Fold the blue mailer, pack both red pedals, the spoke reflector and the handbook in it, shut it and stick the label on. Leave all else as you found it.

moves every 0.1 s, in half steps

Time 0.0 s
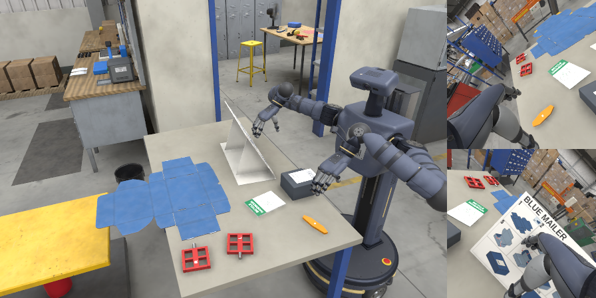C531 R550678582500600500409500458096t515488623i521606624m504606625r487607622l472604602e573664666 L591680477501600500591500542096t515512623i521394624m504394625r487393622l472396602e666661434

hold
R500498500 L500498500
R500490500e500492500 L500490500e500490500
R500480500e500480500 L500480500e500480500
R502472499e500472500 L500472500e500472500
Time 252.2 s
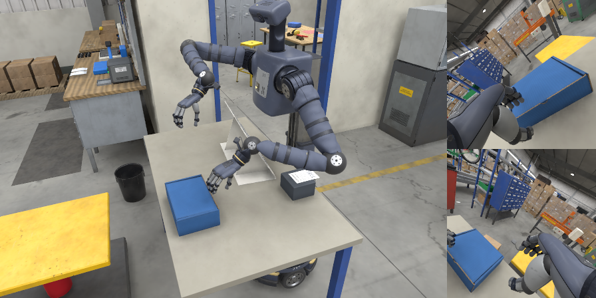C531 R462648552492596472423476441060t515509624i521585626m504585625r488585622l472587609e459591656 L495695499481598492591520537054t515487624i521419626m504418626r488418621l473416609e605664493

B452498548
R504498499 B446497553
B440497559
B436496563
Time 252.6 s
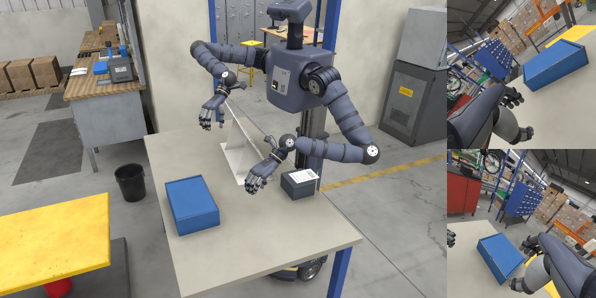C531 R493648544497596471433476429060t515509624i521585626m504585625r488585622l472587609e473591646 L533695497483598490584520551054t515487624i521419626m504418626r488418621l473416609e643664508

L504498502 B432496565
L503500501500498500500 B430495567
R501500502 L501500502 B430495567
B431495566
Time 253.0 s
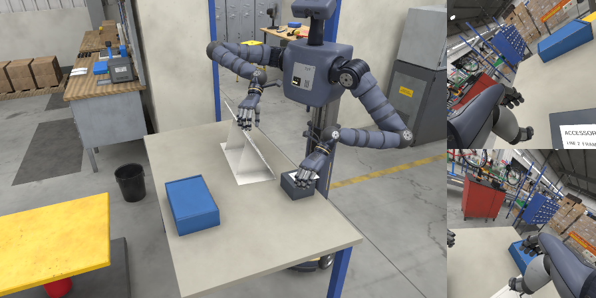C531 R534647541502596471449476417060t515509624i521585626m504585625r488585622l472587609e493591637 L583695503485598486571520567054t515487624i521419626m504418626r488418621l473416609e688664536

B433496563
B436496559
B441496555
B447497550
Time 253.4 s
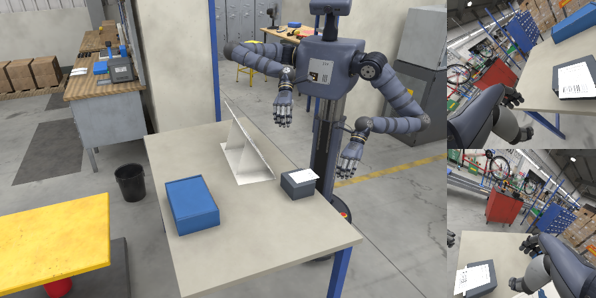C531 R571647547508596471465476409060t515509624i521585626m504585625r488585622l472587609e514591633 L627695519488598484558521579054t515487624i521419626m504418626r488418621l473416609e723664570

B454497542
R494502499 L494500499 B462498535
B471498526
R493502497 B480499517
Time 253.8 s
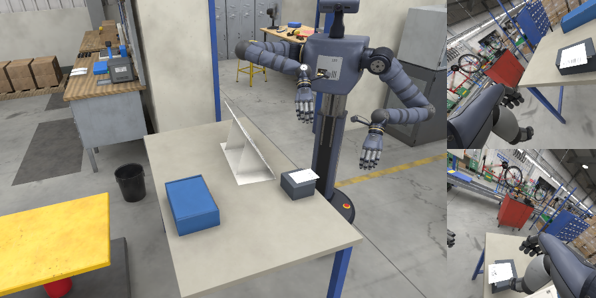C531 R594647554511596472476476406060t515509624i521585626m504585625r488585622l472587609e526591632 L652695532490598482548521585054t515487624i521419626m504418626r488418621l473416609e741664594

R493502497 L493502497500502500500 B489499509
hold
hold
hold
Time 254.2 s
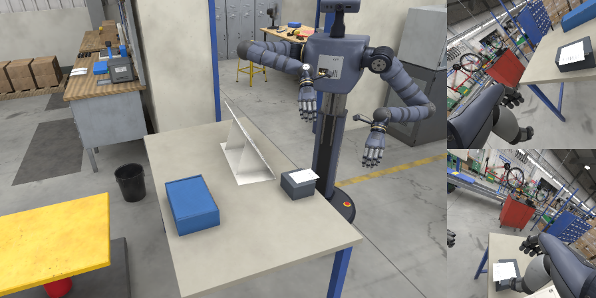C531 R596647555511596473477476406060t515509624i521585626m504585625r488585622l472587609e528591634 L654695534489598482548521585054t515487624i521419626m504418626r488418621l473416609e744664597

hold
hold
hold
hold
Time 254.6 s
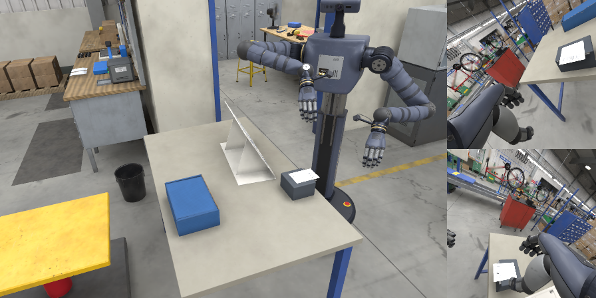C531 R596647555511596473477476406060t515509624i521585626m504585625r488585622l472587609e528591633 L654695534490598482548521585054t515487624i521419626m504418626r488418621l473416609e744664597

L499500498
hold
hold
L477496505492512510500t500491500i500508500m500509500r500508500l500510500
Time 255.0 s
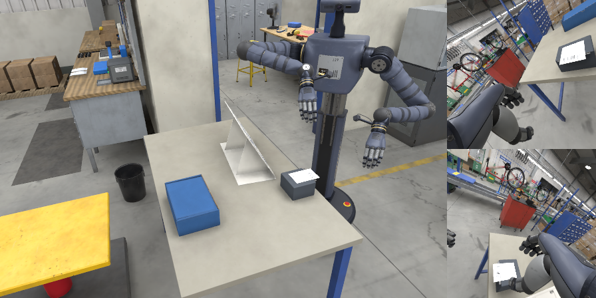C531 R596647555511596473477476406060t515509624i521585626m504585625r488585622l472587609e528591633 L654695534490598482548521585054t515487624i521419626m504418626r488418621l473416609e744664597

L453492509485522517500t500495500i500502500m500502500r500506500l500506500
L444492510483526521500t501480497i500510499m500505499r500506500l500505500
L443492508483528521500t500496500i500506500m500506500r500505500l500504500
L443494508483528521500t500498500i500505500m500505500r500505500
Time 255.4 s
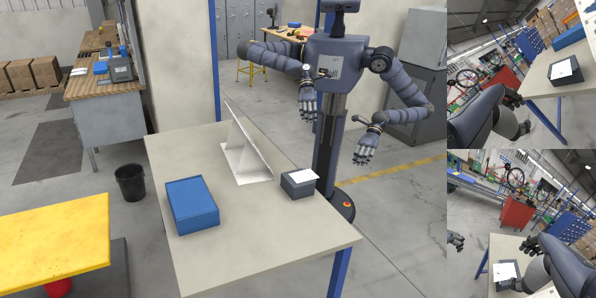C531 R596647555511596473477476406060t515509624i521585626m504585625r488585622l472587609e528591633 L645693535475594475557535574035t516475623i521426625m504423625r488425621l473423609e744665599

L445492507481528522500t499503501i500502500m500505500
L445492507482528524500t501488498i500507499m500503499
L445494507484528523500t502473491i499515496m500507497
L445494507483528521500t500496500i500503500m500502500
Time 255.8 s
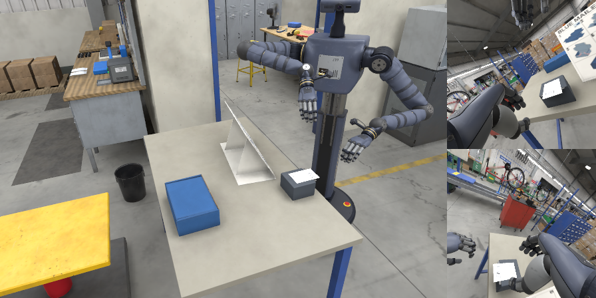C531 R596647555511596473477476406060t515509624i521585626m504585625r488585622l472587609e528591633 L630691537452583471564556553016t516464622i521436624m504431624r488429621l473427609e742666597

L445494507483528521500t499512503i500494501m500499501
L444492506484528523500
L444494506484526523500
L451502506484524520500
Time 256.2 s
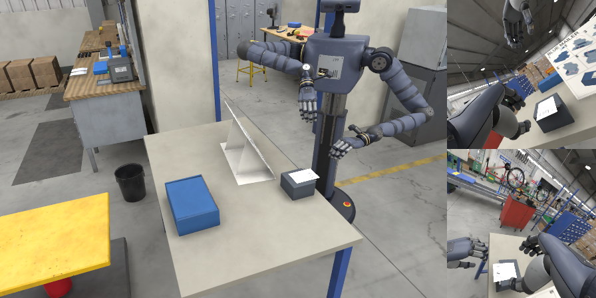C531 R596647555511596473477476406060t515509624i521585626m504585625r488585622l472587609e528591633 L617689538434570472562571532030t515475625i521430625m504430625r488429621l473427609e737666589

L457514504487520516500
L468530502490514511500
L477544501494510506500
L484558498
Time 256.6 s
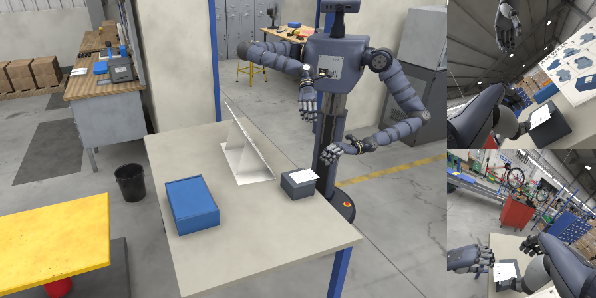C531 R596647555511596473477476406060t515509624i521585626m504585625r488585622l472587609e528591633 L609695539426562475559578519031t515476625i521430625m504430625r488429621l473427609e731668584

L489560498
L494540499
hold
hold
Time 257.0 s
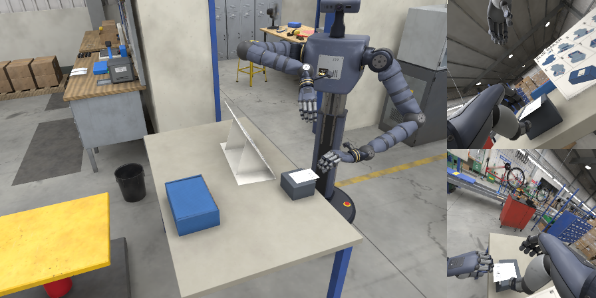C531 R596647555511596473477476406060t515509624i521585626m504585625r488585622l472587609e528591633 L608704538425562476559579519031t515476625i521430625m504430625r488429621l473427609e727671585

hold
hold
hold
L484508494501500502500
L468516487
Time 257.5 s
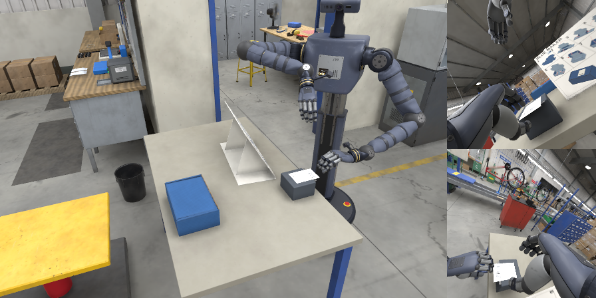C531 R596647555511596473477476406060t515509624i521585626m504585625r488585622l472587609e528591633 L607704538425562476559579519031t515476625i521430625m504430625r488429621l473427609e726672585

L462514486
L467512490
L473508491
L478504493
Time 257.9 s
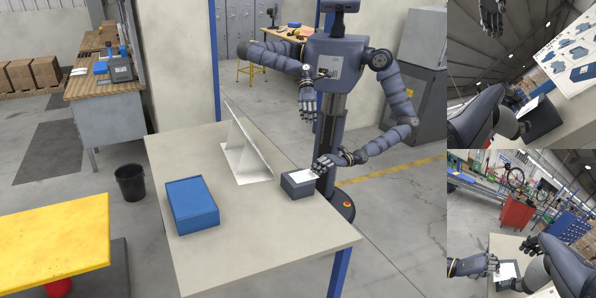C531 R596648555511596473477476406060t515509624i521585626m504585625r488585622l472587609e528591633 L599707536425561476558579519031t515476625i521430625m504430625r488429621l473427609e719674582

hold
L497500499
hold
hold
Lt500493500i500504500m500505500r500505500l500505500
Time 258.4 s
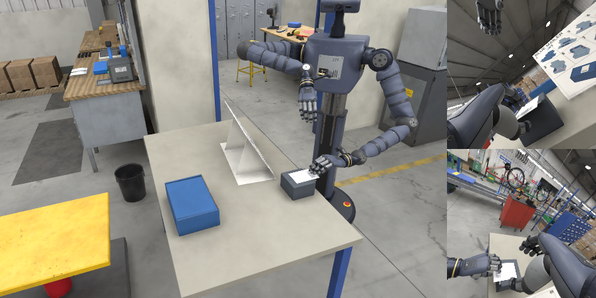C531 R596647555511596473477476406060t515509624i521585626m504585625r488585622l472587609e528591633 L598707535425561476558579519031t515476625i521430625m504430625r488429621l473427609e717674582

L500500500500498500500
Li500504500m500505500r500505500l500505500
Lt500495500i500504500m500505500r500505500l500505500
Lt500495500i500504500m500505500r500505500l500505500
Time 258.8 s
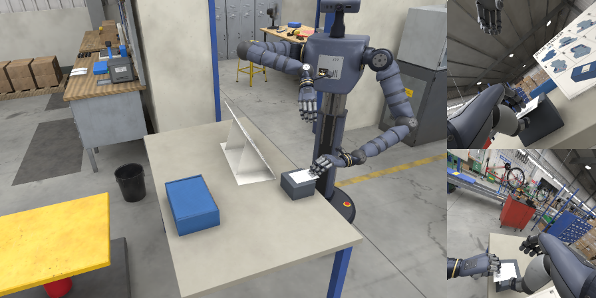C531 R596647555511596473477476406060t515509624i521585626m504585625r488585622l472587609e528591633 L598707535425561475558579520017t515468625i521436625m504437625r488437622l473434609e717675582

Lt500495500i500504500m500505500r500505500l500505500
Lt500495500i500504500m500505500r500505500l500505500
Lt500495500i500504500m500505500r500505500l500504500
Lt500495500i500504500m500505500r500505500l500505500
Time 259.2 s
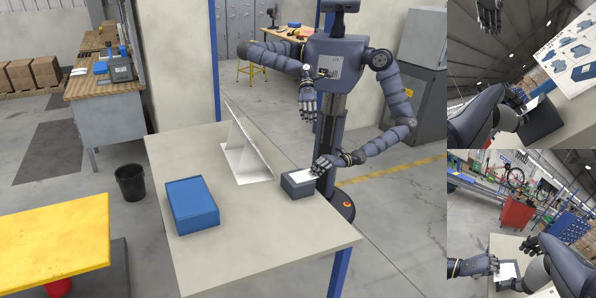C531 R596647555511596473477476406060t515509624i521585626m504585625r488585622l472587609e528591633 L598707535425561475558579520006t515463625i521441625m504443626r488443622l473440609e717675582

Lt500495500i500505500m500505500r500505500l500505500
Lt500494499i500505500m500500499r500505500l500505500
Lt500497499i500505500r500504500l500505500
Lt500496499i500501500m500503499r500504500l500504500
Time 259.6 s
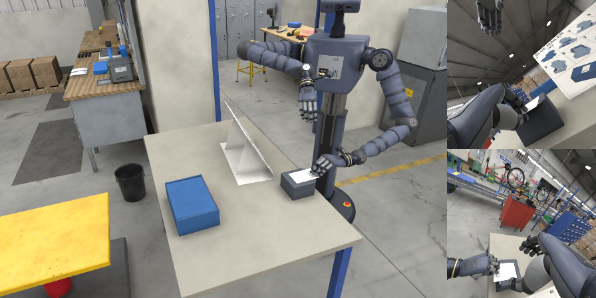C531 R596647555511596473477476406060t515509624i521585626m504585625r488585622l472587609e528591633 L598707535425561475558579519003t515462625i521445626m504443625r487447622l473446609e717675583

Lt500492497i500502498m500504499r500502499
Lt501486495i500503498m500505499r500502499
Lt501483494i500504498
Lt501486495m500505498
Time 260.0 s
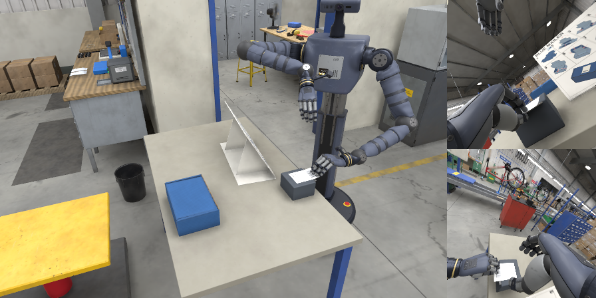C531 R596647555511596473477476406060t515509624i521585626m504585625r488585622l472587609e528591633 L598706535425561475558579519000t515460625i521445625m504444626r487447622l473448609e717675583

L497504499i500504499m500506498r501503499
hold
hold
Lm500506497
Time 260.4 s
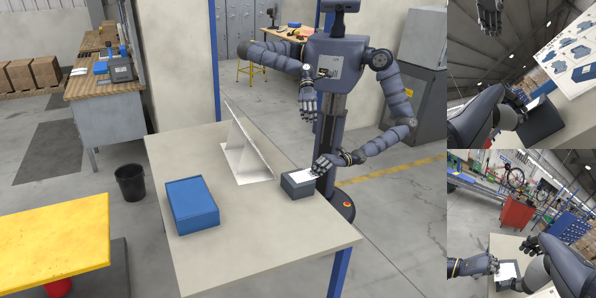C531 R596647555511596473477476406060t515509624i521585626m504585625r488585622l472587609e528591633 L598706535425561475558579519000t515459624i521446625m504444626r488447622l473448609e717675583

Le502492489
Le504488481
Le503486479
Le501486480
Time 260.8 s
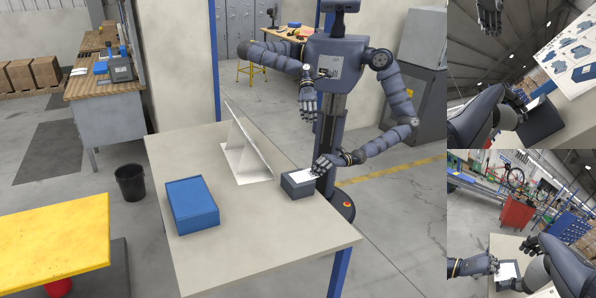C531 R596647555511596473477476406060t515509624i521585626m504585625r488585622l472587609e528591633 L598706535425561475558579519000t515459624i521446625m504444626r488447622l473448609e718673580

Lt502489496r500503498e501486480
hold
Le500492488
hold
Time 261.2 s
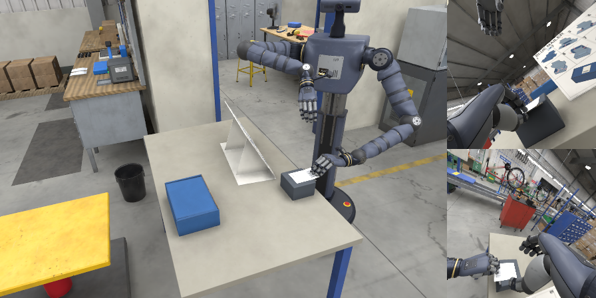C531 R596647555511596473477476406060t515509624i521585626m504585625r488585622l472587609e528591633 L598706535425561475558579519000t515459624i521446625m504445625r487448621l473448609e718670577

hold
hold
L508500502
L518494505503500498500
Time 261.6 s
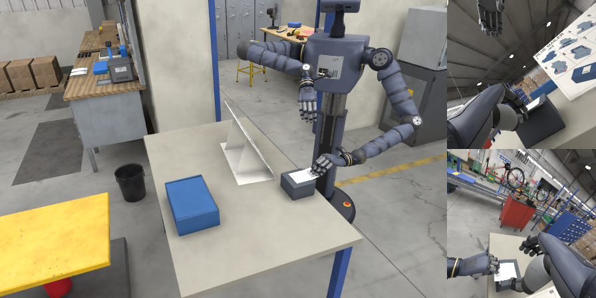C531 R596648555511596473477476406060t515509624i521585626m504585625r488585622l472587609e528591633 L598706535425561475558579519000t515459624i521445625m504445625r487447621l473448609e719670576

L527484509
L534468511t501490497i499506498
L528454510500500500500
L522448507r500499501
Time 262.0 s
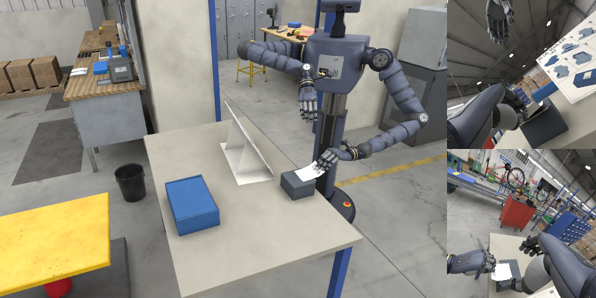C531 R596647555511596473477476406060t515509624i521585626m504585625r488585622l472587609e528591633 L605699537425562476559578520000t515457624i521445625m504447624r488450620l473448609e726667578

L512440504
L506428501
L503420501
L503416501
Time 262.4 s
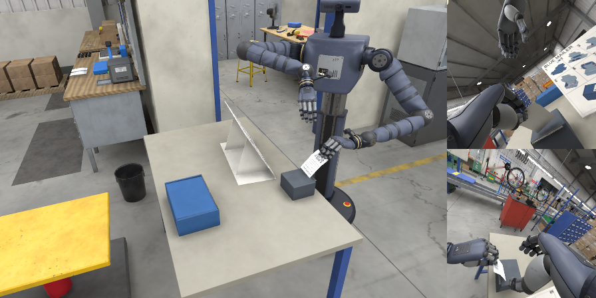C531 R596647555511596473477476406060t515509624i521585626m504585625r488585622l472587609e528591633 L606683538426562476559578520000t515457624i521445625m504447624r487449621l473448609e731665579

L503416501
L501424502
L498452501
hold
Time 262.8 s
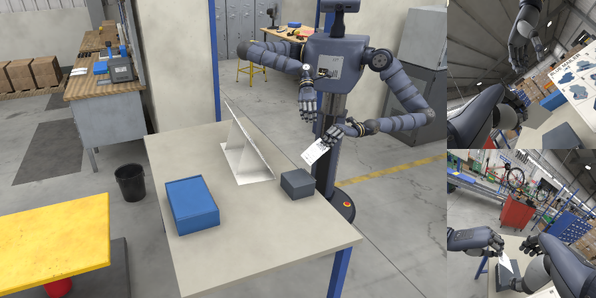C531 R596647555511596473477476406060t515509624i521585626m504585625r488585622l472587609e528591633 L606670538426562476559578520000t515457624i521445625m504447624r487449621l473448609e732663578

L500498500
hold
hold
L500500500t500492497i500507497r500501500
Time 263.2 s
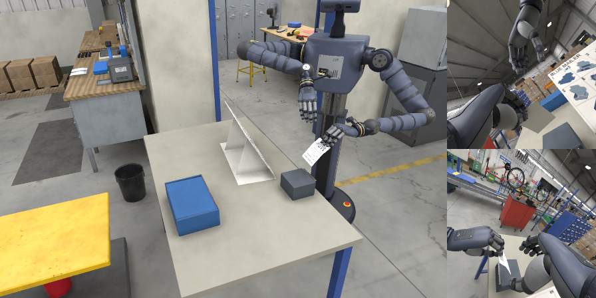C531 R596647555511596473477476406060t515509624i521585626m504585625r488585622l472587609e528591633 L606670538425562476559578520000t515457624i521445625m504447624r487449621l473448609e732663578

hold
Le503492491
hold
hold
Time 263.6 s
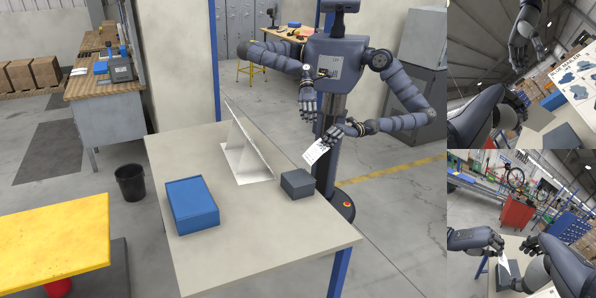C531 R596648555511596473477476406060t515509624i521585626m504585625r488585622l472587609e528591633 L606670538425562476559578520000t515458624i521446625m504447624r487450621l473448609e732662577

Le504486488
hold
L500500500500502500500
hold
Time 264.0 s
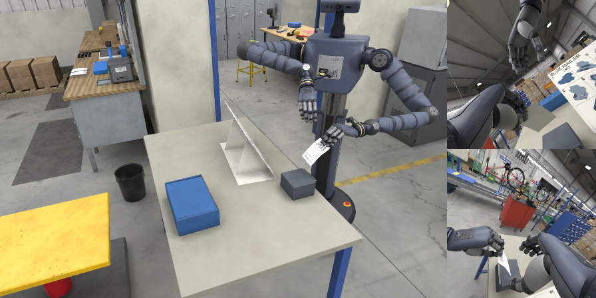C531 R596647555511596473477476406060t515509624i521585626m504585625r488585622l472587609e528591633 L606670538425562476559578519000t515458624i521446625m504447624r487450621l473448609e733660575

L500500500e502490492
Le503488491
hold
hold
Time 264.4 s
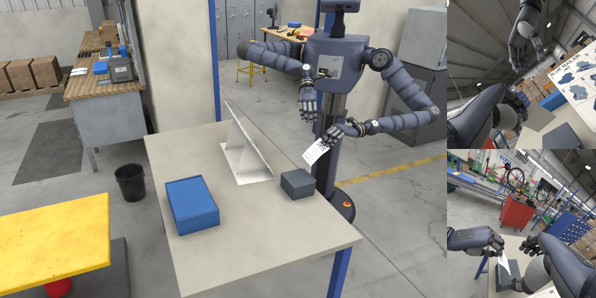C531 R596647555511596473477476406060t515509624i521585626m504585625r488585622l472587609e528591633 L606670538425562476559579520000t515458624i521446625m504447624r487450621l473448609e733659574

hold
B501500499
B507500496
B517500491
